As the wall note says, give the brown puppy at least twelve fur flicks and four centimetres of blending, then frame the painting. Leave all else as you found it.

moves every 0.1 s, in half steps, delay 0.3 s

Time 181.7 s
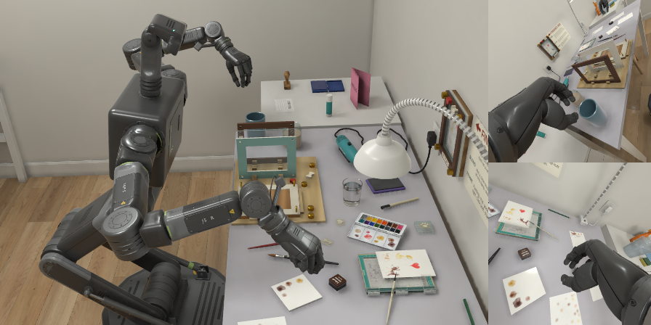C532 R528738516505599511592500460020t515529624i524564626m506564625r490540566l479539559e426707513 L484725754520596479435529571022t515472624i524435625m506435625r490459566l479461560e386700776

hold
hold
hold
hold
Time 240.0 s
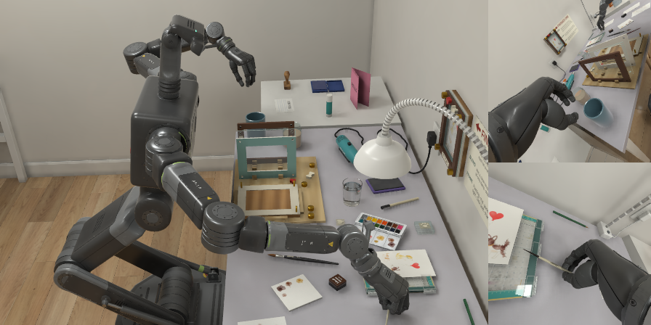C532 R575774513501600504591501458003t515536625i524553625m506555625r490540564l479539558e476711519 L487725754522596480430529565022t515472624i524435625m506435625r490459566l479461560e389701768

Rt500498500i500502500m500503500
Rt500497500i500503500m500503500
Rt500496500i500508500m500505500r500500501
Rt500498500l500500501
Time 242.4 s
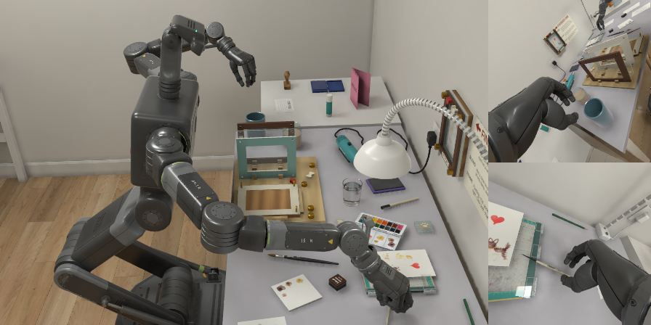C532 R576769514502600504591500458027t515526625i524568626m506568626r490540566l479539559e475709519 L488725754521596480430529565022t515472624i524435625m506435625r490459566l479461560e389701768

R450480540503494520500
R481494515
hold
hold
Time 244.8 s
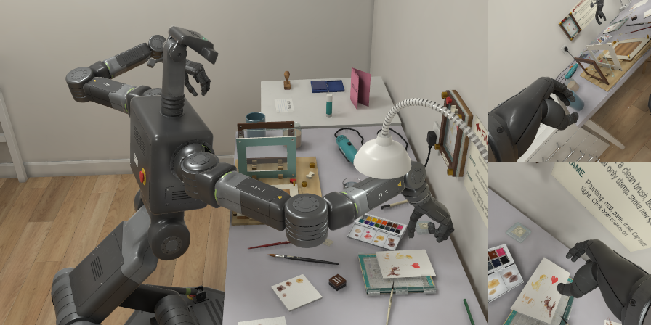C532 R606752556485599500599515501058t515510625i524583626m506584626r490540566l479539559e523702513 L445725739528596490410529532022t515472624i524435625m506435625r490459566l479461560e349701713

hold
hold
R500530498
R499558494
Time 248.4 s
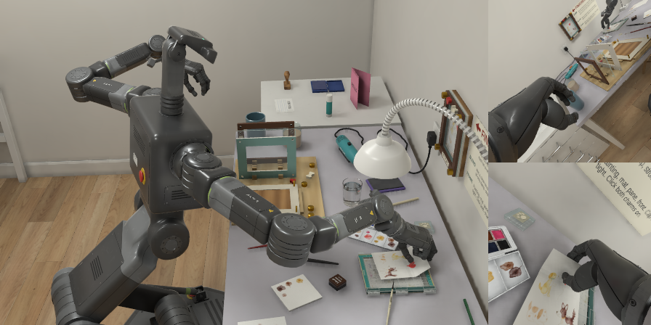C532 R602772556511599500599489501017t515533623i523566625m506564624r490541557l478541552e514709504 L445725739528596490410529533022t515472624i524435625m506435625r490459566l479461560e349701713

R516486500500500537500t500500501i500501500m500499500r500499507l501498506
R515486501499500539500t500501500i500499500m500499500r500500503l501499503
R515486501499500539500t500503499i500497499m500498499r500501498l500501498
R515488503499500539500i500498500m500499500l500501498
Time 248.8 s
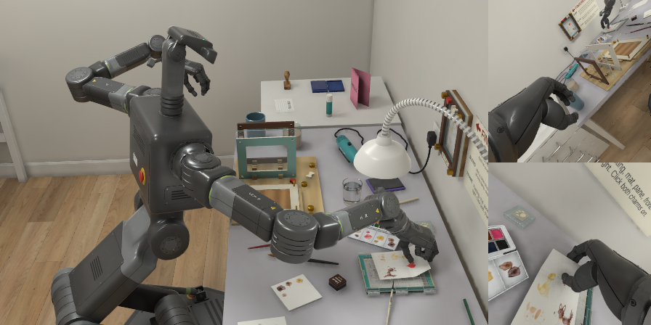C532 R602772555500600500600500501019t515532624i524566625m506565625r490541560l478540554e517708507 L445725739528596490410529533022t515472624i524435625m506435625r490459566l479461560e349701713

R515490501498500535500r500500498l500501498
R513492501499500533500t500501500
R510494500498500529500m500499500
R506496501500500525500t500501501i500496500m500496500r500499505l501499504
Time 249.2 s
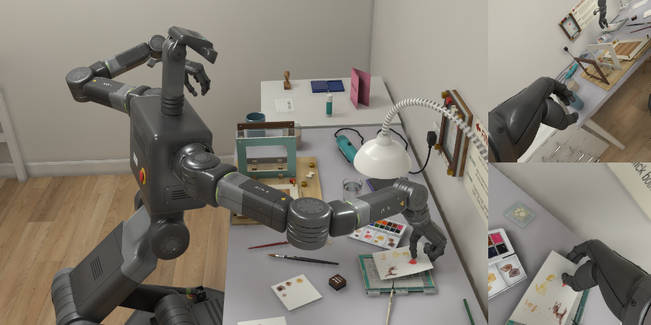C532 R604769555472596500596528501016t515533623i524565625m506563624r490541562l478540556e526707517 L445725739528596490410529533022t515472624i524435625m506435625r490459566l479461560e349701713

R502494500499500521500t500501501m500496501
R498494500500500516500t500502500i500496500m500496500
R496494499498500511500t500504500i500496500m500495500l500500501
R491492498i500496500m500495500
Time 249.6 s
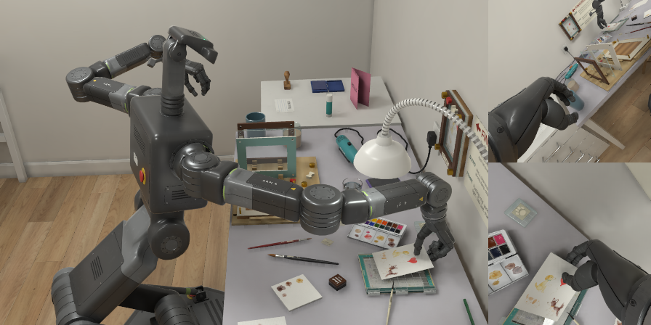C532 R605768555452588499588548501014t515534624i524564625m506562625r490540562l479540556e534707529 L445725739528596490410529533022t515472624i524435625m506435625r490459566l479461560e349701713

R485480499500500502500t499503500i500496500m500495500
R477468499500500502500t499504500i500495500m500495500
R471460498499500506500i500495500
R465456498500500510500t500499500i500495500m500499500e489476478
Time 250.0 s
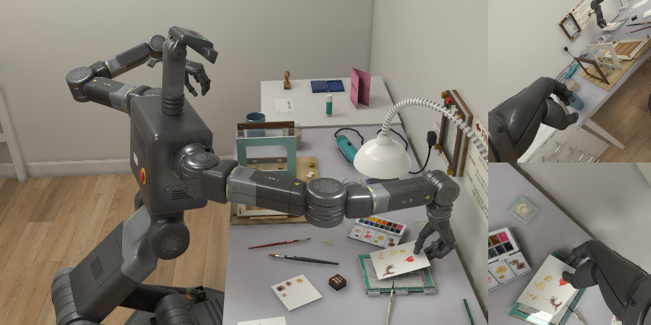C532 R604766555444583499583556501005t516537624i524559625m506556625r490540566l479539559e536707534 L445725739528596490410529533022t515472624i524435625m506435625r490459566l479461560e349701713

R459454499500500516500t500502499i500499499m500498499
R454454498499500521500t501505498i499499499r500501498l500500498
R459462499500500518500r500500497
R469468499499500515500m500498499l500500497
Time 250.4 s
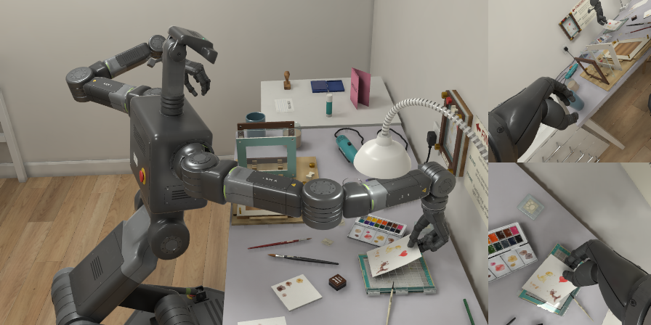C532 R599759555441581499581559501000t515538625i524553626m506552626r490540566l479539559e534703529 L445725739528596490410529533022t515472624i524435625m506435625r490459566l479461560e349701713

R484484500500500508500r500500497
Rt500503499i500498499l500501498
R500498500500500502500
Rr499501499
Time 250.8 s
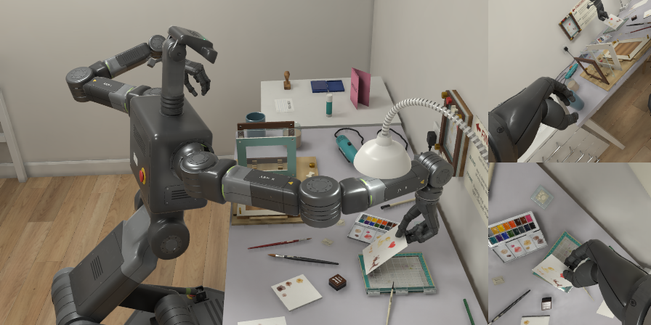C532 R590751555432573499573568501000t515540624i523554625m507552625r491540564l479539557e532700527 L445725739528596490410529533022t515472624i524435625m506435625r490459566l479461560e349701713

hold
hold
hold
hold
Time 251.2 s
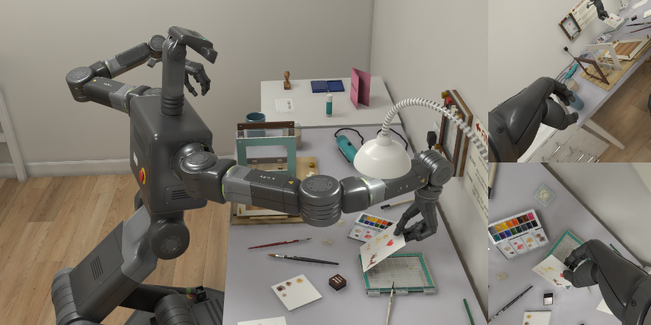C532 R589750555430572499572570501000t515539624i523553625m507552625r490541561l478540555e533700527 L445725739528596490410529533022t515472624i524435625m506435625r490459566l479461560e349701713

hold
R457498518503522514500
R412496537506544527500
R387496543508556533500
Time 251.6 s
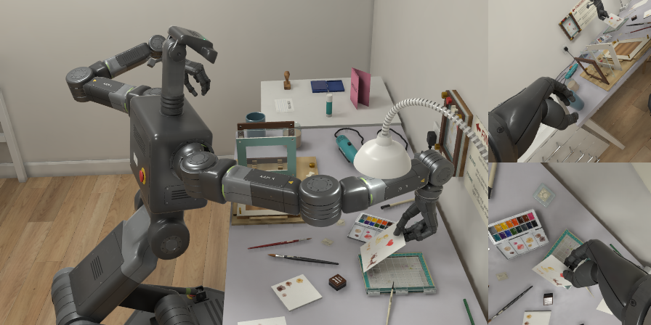C532 R589750555430572499572570501000t515539624i523553625m507552625r490541561l478540555e533700527 L445725739528596490410529533022t515472624i524435625m506435625r490459566l479461560e349701713

R390494546507554531500e457506438
R403490568505540523500i500499500
R420486590503518514500
R446482613502492500500
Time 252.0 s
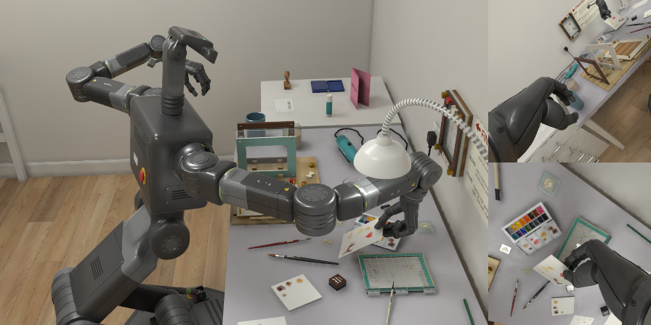C532 R578749561424563516562578490000t515539624i523553625m507552625r490541561l478540555e528702519 L445725739528596490410529533022t515472624i524435625m506435625r490459566l479461560e349701713

R467480631500474490500
R478478636496464484500e552480582
R478478636496462482500e553474598
R477478633497462480500e547476604
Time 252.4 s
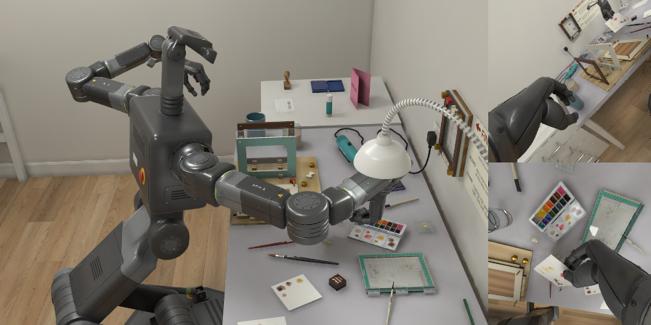C532 R558746581422553533549585481000t515539624i524553625m507552625r490541561l478540555e525702516 L445725739528596490410529533022t515472624i524435625m506435625r490459566l479461560e349701713

R477478633497462480500e541478614
R477478633498462482500e533476624
R477480624498464482500e521474618
R485488577499478488500
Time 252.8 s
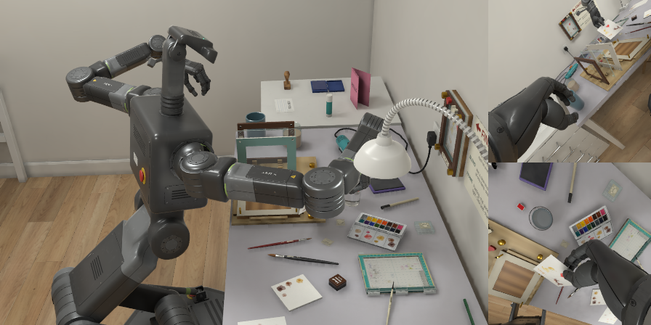C532 R553743608423563510563577494000t515539624i524553625m507552625r490541561l478540555e536698536 L445725739528596490410529533022t515472624i524435625m506435625r490459566l479461560e349701713

R494494528
hold
hold
hold
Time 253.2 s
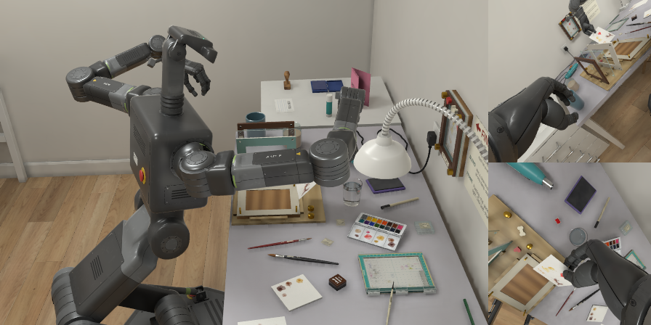C532 R550739632431572490571569509000t515539624i524553625m507552625r490541561l478540555e542693558 L445726740528596490410529532022t515472624i524435625m506435625r490459566l479461560e349701713

R500500498
hold
R501500496
hold
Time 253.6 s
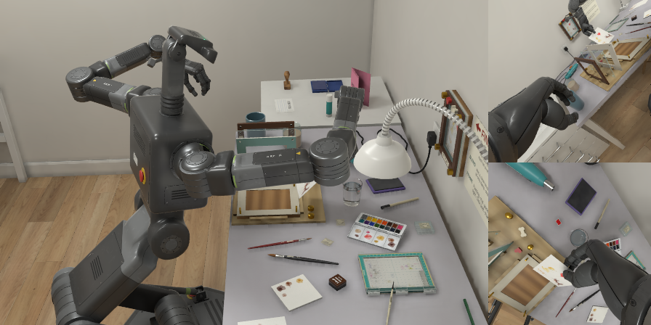C532 R550739632431572491572569509000t515539624i524553625m507552625r490541561l478540555e542693558 L445725739528596490410529533022t515472624i524435625m506435625r490459566l479461560e349701713

hold
hold
B500501499
B496506492
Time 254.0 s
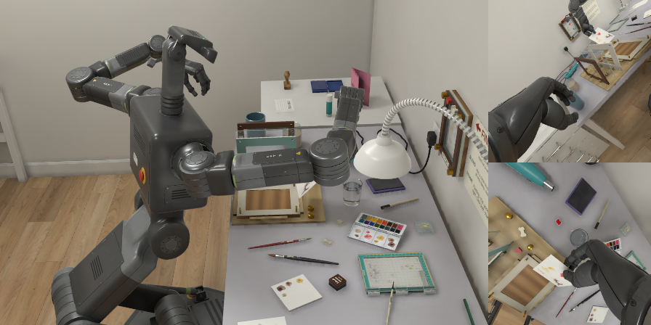C532 R550739632431572491572569509000t515539624i524553625m507552625r490541561l478540555e542693558 L445725739528596490410529532022t515472624i524435625m506435625r490459566l479461560e349701713

B490517479
Rt499503500i500499500m499497499 B483530464
B477541451
B472549441
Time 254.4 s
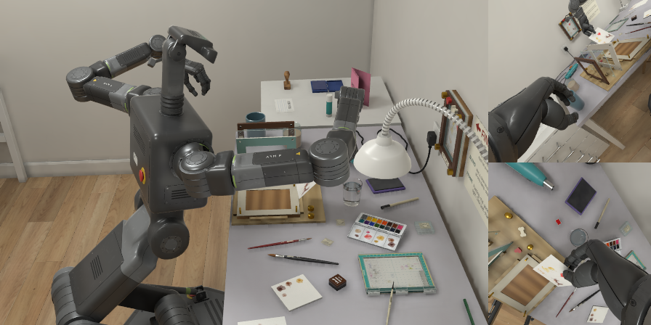C532 R550740631431572492571569508000t515539624i524553625m507552625r490541561l478540555e540693558 L446725740527596490410529533022t515472624i524435625m506435625r490459566l479461560e349701714

Rt499504499 B470553436
B470555433
B471554434
B474548441
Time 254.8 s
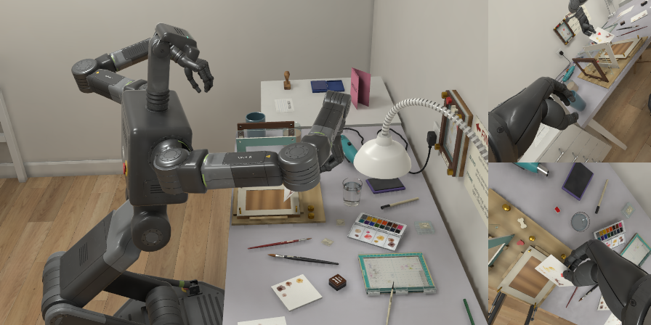C532 R537739626431572501572569499000t515539625i524553625m506551625r490541561l478540555e518693555 L448725748526596486416529545022t515472624i524435625m506435625r490459566l479461560e349701735

B478540451
B483530463
B489518477
hold
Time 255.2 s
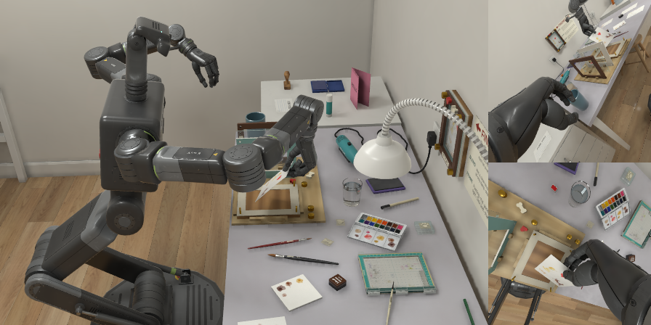C532 R517739623432572514571569485000t514539625i524553625m506551625r490541561l478540555e486693555 L454725759523595481426530560022t515472624i524435625m506435625r490459566l479461560e354701764

hold
hold
hold
hold
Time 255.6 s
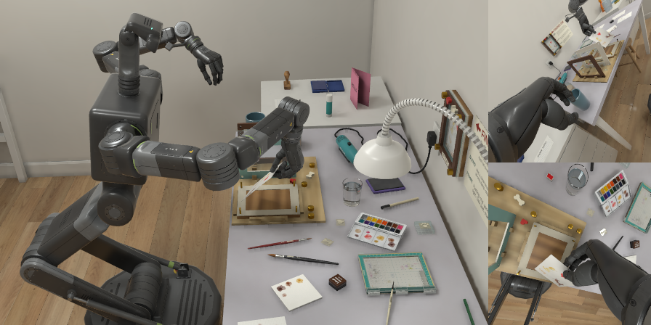C532 R510739622434572519569569479000t514539625i524553625m506551625r490541561l478540555e473693557 L457725762521596480431530566022t515472624i524435625m506435625r490459566l479461560e358700776

hold
Rt500504498i499498499m500498499
hold
hold
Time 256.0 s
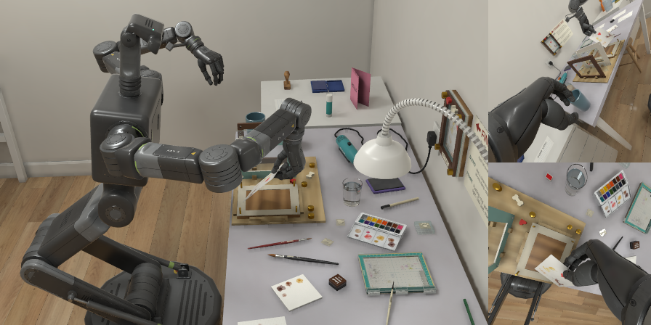C532 R511739621433572519569569480000t514539625i524553625m506551625r490541561l478540555e474693557 L457725762521596480430529565022t515472624i524435625m506435625r490459566l479461560e358701775

hold
hold
R500500498 L500500498
R500502498e499494502 L500500498e499490502
